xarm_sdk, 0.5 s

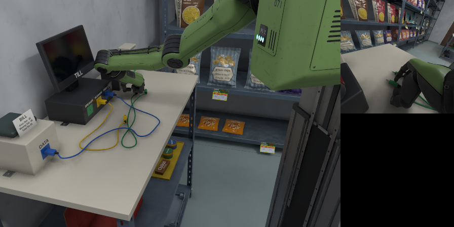R 346 -626 14, -2 -41 -91, -100 3 0, 13, tips 17 27 106, 21 67 125, 6 43 74, -10 40 66. Base. Camera 429 509 539, -18 -85 -49, -98 21 0
arm.set_servo_cartesian([345.5, -626.2, 13.7, 179.7, -24.0, -91.7])
arm.set_gripper_position(117)
arm.move_thumb(17.2, 27.1, 106.4)
arm.move_index(21.3, 67.5, 125.2)
arm.move_middle(6.3, 43.2, 74.3)
arm.move_ring(-10.1, 40.2, 65.8)
base.move(0.0, 0.0, 0.0)

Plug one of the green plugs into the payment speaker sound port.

arm.set_servo_cartesian([357.6, -627.6, 14.1, 181.6, -23.5, -90.5])
arm.set_gripper_position(113)
arm.move_thumb(17.2, 27.3, 106.2)
arm.move_index(21.2, 66.9, 124.9)
arm.move_middle(5.8, 44.1, 74.1)
arm.move_ring(-9.6, 40.2, 65.9)
base.move(0.1, 0.0, 0.0)
